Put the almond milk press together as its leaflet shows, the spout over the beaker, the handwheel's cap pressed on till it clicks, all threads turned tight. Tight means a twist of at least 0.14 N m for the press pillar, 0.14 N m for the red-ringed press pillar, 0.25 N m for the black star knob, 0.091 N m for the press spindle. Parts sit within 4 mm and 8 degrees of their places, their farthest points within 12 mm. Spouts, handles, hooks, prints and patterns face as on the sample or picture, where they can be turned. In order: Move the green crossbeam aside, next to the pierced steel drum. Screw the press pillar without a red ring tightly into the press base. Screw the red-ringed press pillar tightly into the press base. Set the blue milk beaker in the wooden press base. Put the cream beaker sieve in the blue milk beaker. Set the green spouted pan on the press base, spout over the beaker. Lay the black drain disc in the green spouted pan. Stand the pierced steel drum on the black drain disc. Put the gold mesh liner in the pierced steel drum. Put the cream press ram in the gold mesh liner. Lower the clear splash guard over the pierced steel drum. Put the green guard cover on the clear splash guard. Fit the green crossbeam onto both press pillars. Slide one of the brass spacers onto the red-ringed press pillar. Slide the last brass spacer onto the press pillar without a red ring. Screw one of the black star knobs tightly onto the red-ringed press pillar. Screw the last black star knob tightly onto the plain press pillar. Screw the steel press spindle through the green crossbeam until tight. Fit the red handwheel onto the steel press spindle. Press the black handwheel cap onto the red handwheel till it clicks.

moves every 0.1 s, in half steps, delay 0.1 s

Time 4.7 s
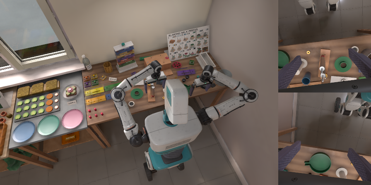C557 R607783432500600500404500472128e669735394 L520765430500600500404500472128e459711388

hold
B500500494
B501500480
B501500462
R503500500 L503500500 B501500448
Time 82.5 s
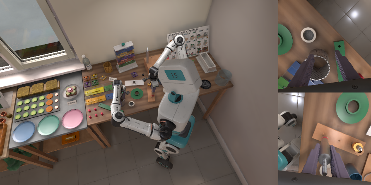C557 R519808461500600500472500596025e570716510 L450817435500600500463500407057e457742361

R518440546500478500500e564520525
R527450570500468500500e578542537
R533460586500462500500
R536468592501458499500
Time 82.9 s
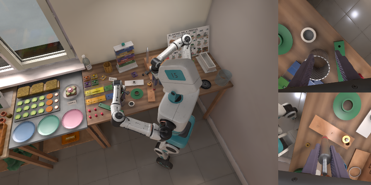C557 R523798472499600500455500589025e582721515 L450817435500600500463500407057e457742361

R537472594501456499500
R537474596501456499500
R537478596501456499500
R537478596504456499500
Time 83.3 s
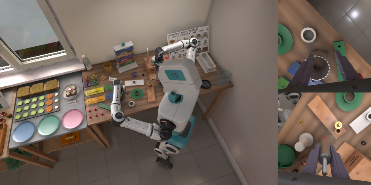C557 R533792495499600499426500567025e603737520 L450817435500600500463500407057e457742361

R537478596504456499500
R537478596501456499500
R538480595501456499500
R533482586501460499500
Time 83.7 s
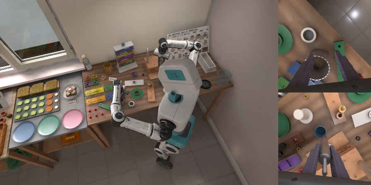C557 R540787513499600499410500543025e609745521 L450817435500600500463500407057e457742361

R529482576503466497500
R528482575504466499500e510502496
R529482579503464500500e514490492
R532480585503462500500e512482492
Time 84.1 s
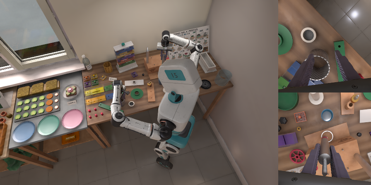C557 R547784530500600499401500516025e613750520 L450817435500600500463500407057e457742361

R534480591503460500500e507478493
R537482596501458499500e502470493
R537486599503456497500e500460489
R537492599504456499500e496452487
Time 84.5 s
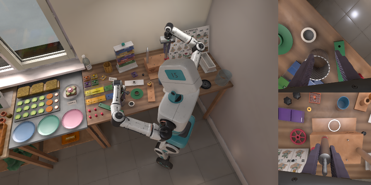C557 R555780550500600498401499485025e615746519 L450817435500600500463500407057e457742361

R532506585504462499500e495458488
R526522566504472499500e493472493
R515530540504484499500e500492497
R504526516
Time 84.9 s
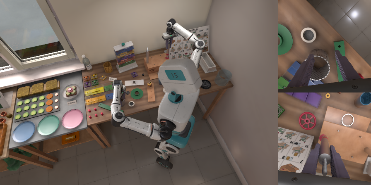C557 R561784566500600499408500461025e614738517 L450817435500600500463500407057e457742361

R500516503
hold
R500498500500500500500
hold
R500498500500498500500
